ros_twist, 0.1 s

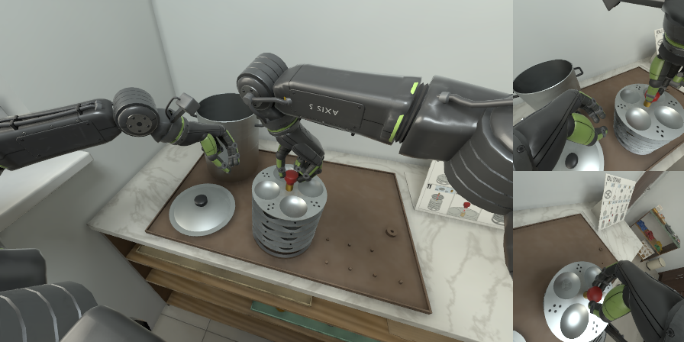R 455 103 1104, -7 15 -99, 42 -89 -16, 25, tips 15 26 124, 24 66 125, 6 66 124, -10 42 56, -22 41 51. L 433 251 1098, -1 -49 -87, -100 1 0, 12, tips 15 -33 125, 24 -60 125, 6 -60 125, -10 -40 66, -22 -39 59. Base. Camera 100 38 1440, 67 29 -68, 40 -92 0

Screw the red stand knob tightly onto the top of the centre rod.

right_twist: {linear: {x: 0.000, y: 0.000, z: 0.000}, angular: {x: 0.00, y: 0.00, z: 0.00}}
right_gripper: {position: 0.011}
right_thumb: {thumb_x: -0.010, thumb_y: -0.090, thumb_z: 0.020}
right_index: {index_x: 0.010, index_y: 0.050, index_z: 0.010}
right_middle: {middle_x: 0.000, middle_y: 0.030, middle_z: 0.000}
right_ring: {ring_x: 0.000, ring_y: 0.000, ring_z: 0.000}
right_little: {little_x: 0.000, little_y: 0.000, little_z: 0.000}
left_twist: {linear: {x: 0.000, y: 0.000, z: 0.000}, angular: {x: 0.00, y: 0.00, z: 0.00}}
left_gripper: {position: 0.013}
left_thumb: {thumb_x: 0.000, thumb_y: 0.000, thumb_z: 0.000}
left_index: {index_x: 0.000, index_y: 0.000, index_z: 0.000}
left_middle: {middle_x: 0.000, middle_y: 0.000, middle_z: 0.000}
left_ring: {ring_x: 0.000, ring_y: 0.000, ring_z: 0.000}
left_little: {little_x: 0.000, little_y: 0.000, little_z: 0.000}
cmd_vel: {linear: {x: 0.000, y: 0.000}, angular: {z: 0.00}}
